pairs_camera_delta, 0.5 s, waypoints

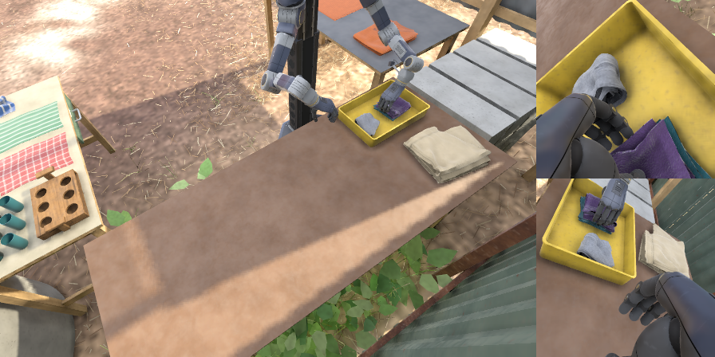R 245 -273 1248, 10 53 84, 97 -23 3, 47, tips 15 16 124, 21 78 126, 3 78 126, -13 79 122, -28 80 110. L 632 -395 1497, 19 47 86, 81 -57 13, 37, tips 15 -21 124, 21 -73 125, 4 -73 125, -12 -73 122, -28 -75 109. Base. Camera 1959, -9 -53 -84

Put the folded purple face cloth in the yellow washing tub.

R: position x=+0 y=+0 z=+0 rotation rx=-0.1 ry=-0.3 rz=-0.4 grip=-1 thumb thumb_x=+0 thumb_y=+1 thumb_z=+0 index index_x=+0 index_y=-1 index_z=+0 middle middle_x=+0 middle_y=+0 middle_z=+0 ring ring_x=+0 ring_y=-1 ring_z=+0 little little_x=+0 little_y=-1 little_z=+0 | L: position x=-8 y=+5 z=-3 rotation rx=-1.1 ry=-1.8 rz=+1.2 grip=+20 thumb thumb_x=+0 thumb_y=+10 thumb_z=+0 index index_x=+0 index_y=-10 index_z=+0 middle middle_x=+0 middle_y=-10 middle_z=+0 ring ring_x=+0 ring_y=-10 ring_z=+0 little little_x=+0 little_y=-10 little_z=+0 | base forward=+0 left=+0 turn_left=+0.0
